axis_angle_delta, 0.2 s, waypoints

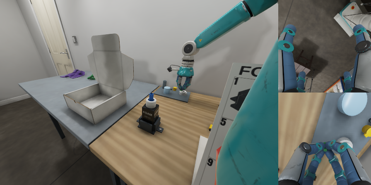R 316 -616 76, 1 0 -100, -23 -97 0, 5, tips 0 -9 123, 10 0 123, 0 10 123, -8 0 123. L 358 328 379, 0 0 -100, 0 -100 0, 126, tips 0 73 123, 73 0 123, 0 -73 123, -73 0 123. Base. Head -46 26. Camera 140 -66 293, 63 -65 -43, -72 -70 0

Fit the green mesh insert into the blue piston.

right position: 3.5 2.4 2.7; rotation: 0.04 0.05 -1.00 8.5; gripper: 0.0; thumb: 0.0 0.6 -0.2; index: -1.0 0.0 -0.5; middle: 0.0 -0.8 -0.5; ring: 0.9 0.0 -0.5
left position: 0.0 0.0 0.0
base: 0.0 0.0 0.0
